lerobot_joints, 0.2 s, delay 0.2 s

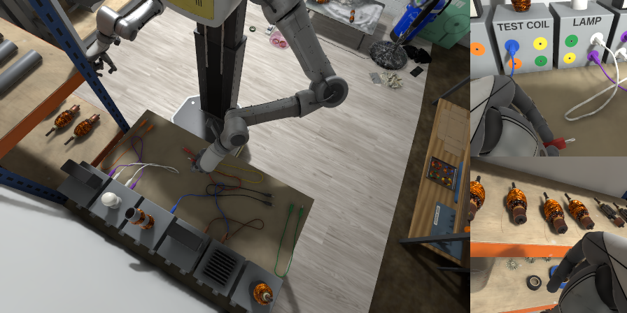R joints -34 11 -12 134 -12 -64 49, 327 -329 847, 12 17 -98, 82 -57 0, 13, tips 16 30 122, 18 72 124, 7 47 80, -11 44 71. L joints 3 57 -43 120 22 -40 79, 480 240 858, -4 -53 -84, -99 -11 12, 0, tips 18 -40 122, 19 -61 124, 7 -49 67, -11 -46 60. Torso joints 842. Base. Camera 739 484 1720, -38 -13 -92, -49 87 8
{"right_j1.pos": -34.1, "right_j2.pos": 11.3, "right_j3.pos": -11.7, "right_j4.pos": 133.8, "right_j5.pos": -12.4, "right_j6.pos": -64.4, "right_j7.pos": 48.8, "right_grip.pos": 13, "right_thumb_x.pos": 16.3, "right_thumb_y.pos": 29.9, "right_thumb_z.pos": 121.8, "right_index_x.pos": 18.1, "right_index_y.pos": 71.8, "right_index_z.pos": 123.9, "right_middle_x.pos": 6.7, "right_middle_y.pos": 47.2, "right_middle_z.pos": 80.0, "right_ring_x.pos": -10.7, "right_ring_y.pos": 43.9, "right_ring_z.pos": 71.1, "left_j1.pos": 2.5, "left_j2.pos": 56.6, "left_j3.pos": -43.4, "left_j4.pos": 120.1, "left_j5.pos": 22.1, "left_j6.pos": -39.6, "left_j7.pos": 78.9, "left_grip.pos": 0, "left_thumb_x.pos": 17.9, "left_thumb_y.pos": -39.8, "left_thumb_z.pos": 122.3, "left_index_x.pos": 18.9, "left_index_y.pos": -61.4, "left_index_z.pos": 123.6, "left_middle_x.pos": 7.1, "left_middle_y.pos": -49.0, "left_middle_z.pos": 67.2, "left_ring_x.pos": -10.8, "left_ring_y.pos": -46.5, "left_ring_z.pos": 60.1, "t1.pos": 841.6, "forward.pos": 0.0, "left.pos": 0.0, "turn_left.pos": 0.0}

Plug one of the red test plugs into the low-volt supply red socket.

{"right_j1.pos": -34.1, "right_j2.pos": 11.3, "right_j3.pos": -11.7, "right_j4.pos": 133.8, "right_j5.pos": -12.4, "right_j6.pos": -64.4, "right_j7.pos": 48.8, "right_grip.pos": 13, "right_thumb_x.pos": 16.5, "right_thumb_y.pos": 29.3, "right_thumb_z.pos": 121.8, "right_index_x.pos": 18.1, "right_index_y.pos": 71.6, "right_index_z.pos": 123.9, "right_middle_x.pos": 6.9, "right_middle_y.pos": 47.4, "right_middle_z.pos": 79.4, "right_ring_x.pos": -10.7, "right_ring_y.pos": 44.0, "right_ring_z.pos": 70.3, "left_j1.pos": -1.6, "left_j2.pos": 57.0, "left_j3.pos": -35.4, "left_j4.pos": 123.5, "left_j5.pos": 18.4, "left_j6.pos": -45.4, "left_j7.pos": 86.8, "left_grip.pos": 0, "left_thumb_x.pos": 19.9, "left_thumb_y.pos": -55.8, "left_thumb_z.pos": 115.3, "left_index_x.pos": 21.9, "left_index_y.pos": -47.4, "left_index_z.pos": 116.6, "left_middle_x.pos": 7.1, "left_middle_y.pos": -48.6, "left_middle_z.pos": 67.5, "left_ring_x.pos": -10.8, "left_ring_y.pos": -46.0, "left_ring_z.pos": 60.8, "t1.pos": 841.5, "forward.pos": 0.0, "left.pos": 0.0, "turn_left.pos": 0.0}
